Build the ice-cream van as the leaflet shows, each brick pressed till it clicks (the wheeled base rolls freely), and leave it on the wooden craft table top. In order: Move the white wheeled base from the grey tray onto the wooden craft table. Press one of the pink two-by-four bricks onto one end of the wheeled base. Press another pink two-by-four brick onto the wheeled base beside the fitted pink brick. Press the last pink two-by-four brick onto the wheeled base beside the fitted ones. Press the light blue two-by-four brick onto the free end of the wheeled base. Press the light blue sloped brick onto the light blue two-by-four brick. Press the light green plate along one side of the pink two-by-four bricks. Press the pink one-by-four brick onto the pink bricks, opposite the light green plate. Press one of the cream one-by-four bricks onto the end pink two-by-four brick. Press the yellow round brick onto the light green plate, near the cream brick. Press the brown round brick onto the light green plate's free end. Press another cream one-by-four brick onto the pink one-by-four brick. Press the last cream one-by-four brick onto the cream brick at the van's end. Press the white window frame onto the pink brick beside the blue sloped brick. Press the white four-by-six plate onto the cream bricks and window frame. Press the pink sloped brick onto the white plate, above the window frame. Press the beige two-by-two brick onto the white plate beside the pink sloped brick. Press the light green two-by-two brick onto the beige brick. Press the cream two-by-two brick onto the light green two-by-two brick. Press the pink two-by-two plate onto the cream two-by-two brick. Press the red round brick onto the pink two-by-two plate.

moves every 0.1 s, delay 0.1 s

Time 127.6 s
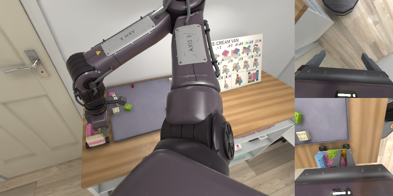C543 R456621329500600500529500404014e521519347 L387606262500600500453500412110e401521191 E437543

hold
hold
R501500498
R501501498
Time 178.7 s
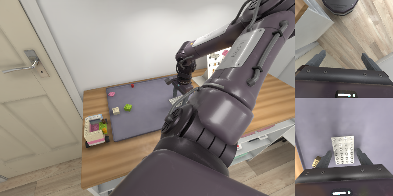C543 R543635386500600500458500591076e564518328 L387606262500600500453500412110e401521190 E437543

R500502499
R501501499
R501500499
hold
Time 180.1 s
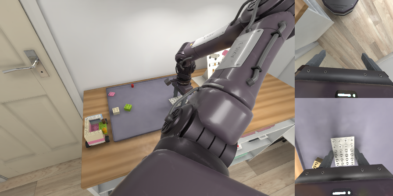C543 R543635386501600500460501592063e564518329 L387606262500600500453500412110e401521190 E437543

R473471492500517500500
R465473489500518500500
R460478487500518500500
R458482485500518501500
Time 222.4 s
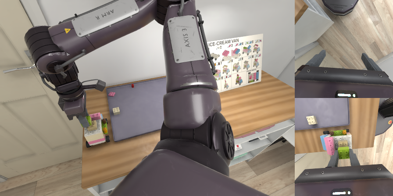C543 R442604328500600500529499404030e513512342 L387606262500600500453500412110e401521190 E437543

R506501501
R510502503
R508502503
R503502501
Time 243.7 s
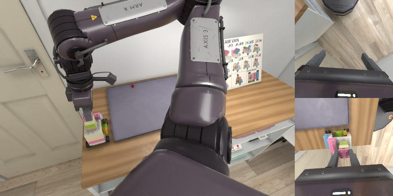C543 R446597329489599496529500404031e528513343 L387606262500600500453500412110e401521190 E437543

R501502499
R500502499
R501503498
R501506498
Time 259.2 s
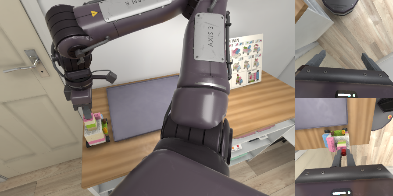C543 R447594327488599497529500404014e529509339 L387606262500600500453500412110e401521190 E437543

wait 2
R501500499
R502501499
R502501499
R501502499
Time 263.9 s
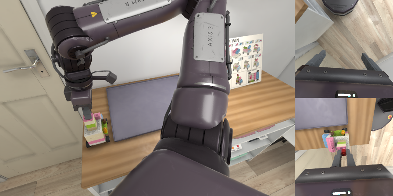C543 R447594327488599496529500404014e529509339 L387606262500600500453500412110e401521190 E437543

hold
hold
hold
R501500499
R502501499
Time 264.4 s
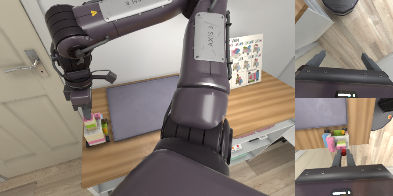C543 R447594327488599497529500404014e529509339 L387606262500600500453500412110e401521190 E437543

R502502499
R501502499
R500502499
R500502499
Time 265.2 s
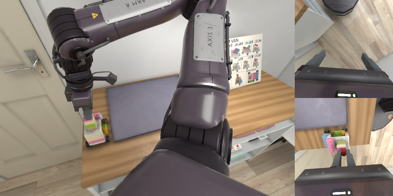C543 R447595328488599497529501404014e529509340 L387606262500600500453500412110e401521191 E437543

R501506499
R501505500
hold
hold
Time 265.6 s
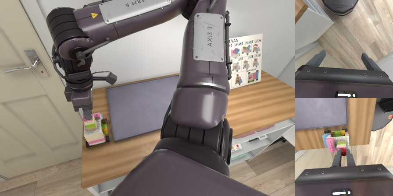C543 R447595328488599497529501404014e528509340 L387606262500600500453500412110e401521191 E437543

R501505498
hold
hold
hold
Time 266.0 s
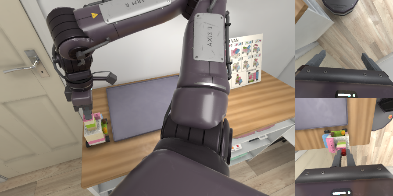C543 R447595328488599497529501404014e528509340 L387606262500600500453500412110e401521191 E437543

R501501499
R501498499
R500496499
R501495498
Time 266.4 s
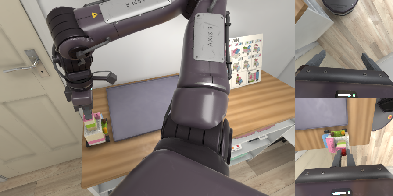C543 R447595327488599497529500404014e529509340 L387606262500600500453500412110e401521191 E437543

hold
hold
hold
hold
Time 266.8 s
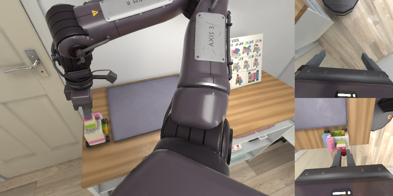C543 R447594327488599497529500404014e529509339 L387606262500600500453500412110e401521190 E437543

hold
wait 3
R501501499
R501502499
R501502499
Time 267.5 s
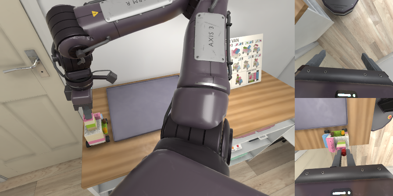C543 R447594327488599497529500404014e529509339 L387606262500600500453500412110e401521190 E437543

R501502499
R501502499
R501502499
R501504498
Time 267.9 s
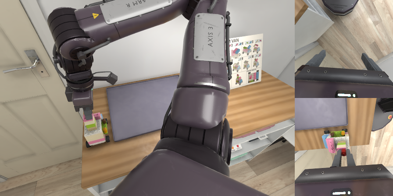C543 R447595327488599497529500404014e529509340 L387606262500600500453500412110e401521190 E437543

R501506498
hold
hold
R500503499
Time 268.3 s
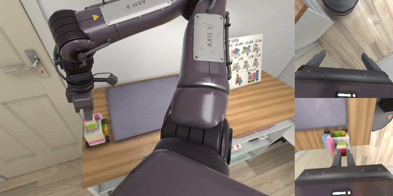C543 R447596327488599497529500404014e529510340 L387606262500600500453500412110e401521191 E437543

R500501499
hold
hold
hold
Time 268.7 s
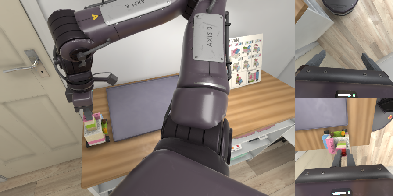C543 R447596327488599497529500404014e529509340 L387606262500600500453500412110e401521191 E437543

hold
hold
hold
R500501499500500500511
hold
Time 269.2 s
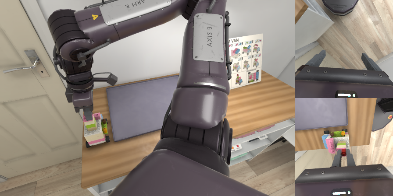C543 R447596327488599497529500404014e529509340 L387606262500600500453500412110e401521191 E437543

hold
hold
hold
hold
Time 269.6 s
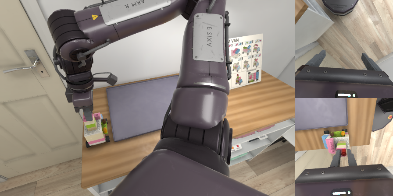C543 R447596327489599497529500404025e528509340 L387606262500600500453500412110e401521191 E437543

R501493498
R501481498
R501479499501500497500
R502489499503500490500
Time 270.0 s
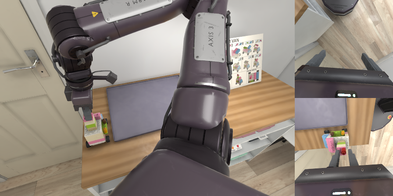C543 R447593327488599497529500404025e530509339 L387606262500600500453500412110e401521190 E437543

R501497499503500489500
hold
hold
R502499499
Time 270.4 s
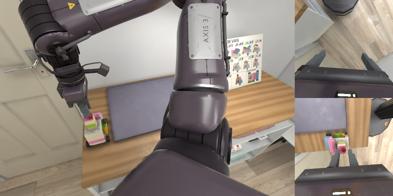C543 R448590327500600500529500404025e522502335 L387606262500600500453500412110e402521191 E437543

R502499499501500500475
hold
hold
hold
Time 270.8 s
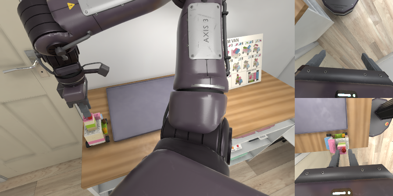C543 R448590327500600500529500404025e522502334 L387606262500600500453500412110e401521190 E437543

hold
hold
hold
hold
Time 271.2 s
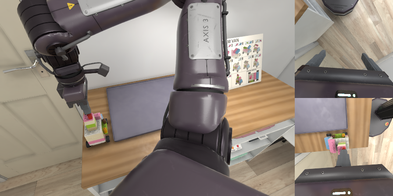C543 R448590327500600500529500404000e522502334 L387606262500600500453500412110e401521190 E437543

R500500499
R500503499
R501504499
R501503498
R501503498
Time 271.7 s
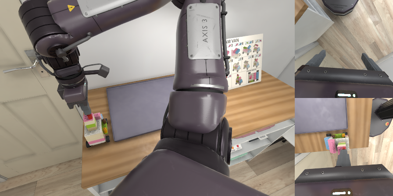C543 R448591327500600500529500404000e522503334 L387606262500600500453500412110e401521190 E437543

R501505498
R501504498
R501504499
R501503500
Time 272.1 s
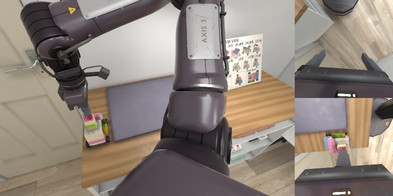C543 R447592327500600500529500404000e521503335 L387606262500600500453500412110e401521191 E437543

R500499500
R500496500
R501492499
R501492498
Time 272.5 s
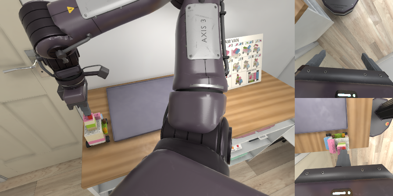C543 R447592327500600500529500404000e521503334 L387606262500600500453500412110e401521190 E437543

hold
hold
hold
hold
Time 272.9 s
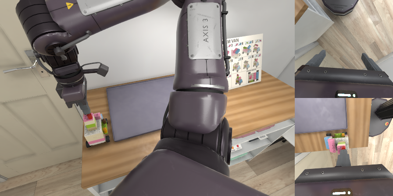C543 R447590327500600500529500404000e521502334 L387606262500600500453500412110e401521191 E437543

R501499499
R502495499500500500540
R503489501500500500540
R506484505500500500540
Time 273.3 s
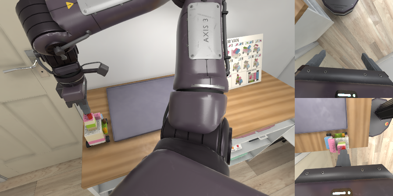C543 R447589327500600500529500404000e522502334 L387606262500600500453500412110e401521190 E437543

R512480510500500500540
R518480516500500500540
R522484520500500500540
R521490519500500500540
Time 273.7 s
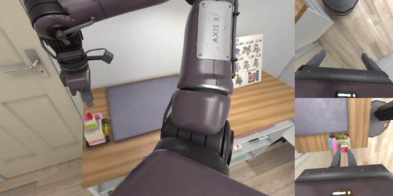C543 R452581332500600500529500404026e528501332 L387606262500600500453500412110e401521191 E437543

R517495515500500500540e512498495
R511498510500500500540e506495493
R505498503501500500540
hold
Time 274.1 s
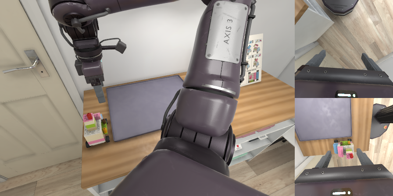C543 R459579339499600499529499404084e535501330 L387606262500600500453500412110e401521190 E437543

hold
hold
hold
hold
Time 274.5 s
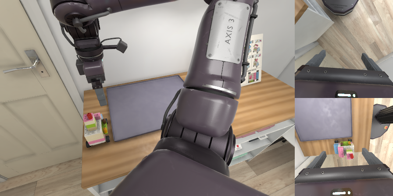C543 R460579339500600500529500404110e536501330 L387606262500600500453500412110e401521190 E437543

hold
hold
hold
hold
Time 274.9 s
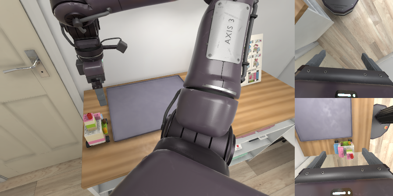C543 R460579339500600500529500404110e536501330 L387606262500600500453500412110e401521190 E437543

hold
hold
hold
hold
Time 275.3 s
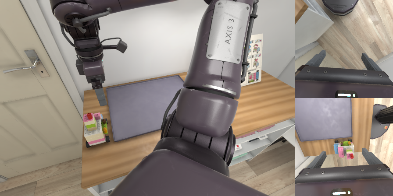C543 R460579339500600500529500404110e536501330 L387606262500600500453500412110e401521190 E437543

done
